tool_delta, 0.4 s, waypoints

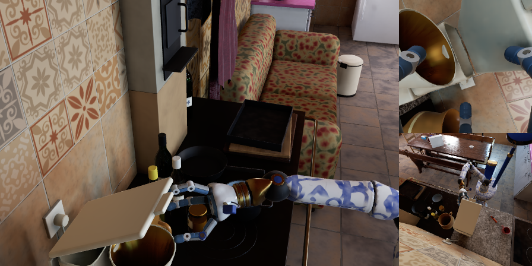R -59 665 688, -96 12 -24, -26 -50 82, 103, tips 0 -60 147, 51 30 147, -51 30 147. Camera 1074, 0 54 84, 100 0 0

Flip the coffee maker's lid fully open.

R519547550496507498501t500500500i500500500m500500500
